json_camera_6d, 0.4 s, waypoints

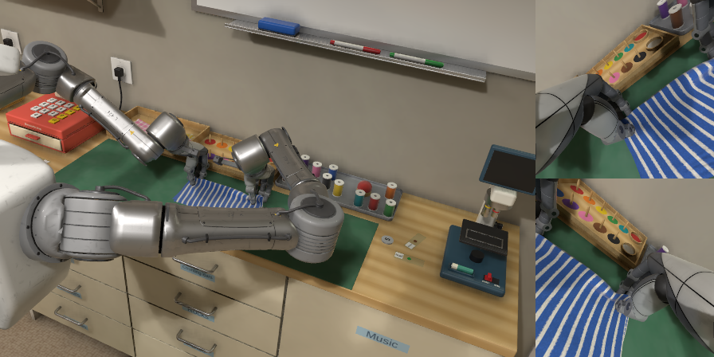R -36 55 1395, -8 83 55, 36 -49 79, 6, tips 17 40 134, 25 62 135, 6 62 135, -11 58 131. L -212 0 1453, -8 83 55, -45 46 -76, 13, tips 16 -36 134, 25 -65 136, 7 -65 136, -11 -65 131. Base. Camera 851, 7 -82 -56
{"right": {"position": [-0.036, 0.055, 1.395], "rotation": [-0.930, -0.259, 0.261, 0.359, -0.492, 0.793], "gripper": 0.006, "thumb": [0.017, 0.040, 0.134], "index": [0.025, 0.062, 0.135], "middle": [0.006, 0.062, 0.135], "ring": [-0.011, 0.058, 0.131]}, "left": {"position": [-0.212, 0.000, 1.453], "rotation": [0.890, 0.308, -0.337, -0.450, 0.463, -0.764], "gripper": 0.013, "thumb": [0.016, -0.036, 0.134], "index": [0.025, -0.065, 0.136], "middle": [0.007, -0.065, 0.136], "ring": [-0.011, -0.065, 0.131]}, "base": [0.000, 0.000, 0.000]}

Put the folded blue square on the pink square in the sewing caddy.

{"right": {"position": [-0.036, 0.055, 1.396], "rotation": [-0.930, -0.259, 0.261, 0.359, -0.492, 0.793], "gripper": 0.000, "thumb": [0.020, 0.071, 0.119], "index": [0.022, 0.044, 0.127], "middle": [0.006, 0.052, 0.131], "ring": [-0.011, 0.057, 0.132]}, "left": {"position": [-0.212, 0.000, 1.453], "rotation": [0.890, 0.308, -0.337, -0.450, 0.463, -0.764], "gripper": 0.000, "thumb": [0.018, -0.045, 0.135], "index": [0.025, -0.055, 0.136], "middle": [0.007, -0.055, 0.136], "ring": [-0.011, -0.057, 0.131]}, "base": [0.000, 0.000, 0.000]}
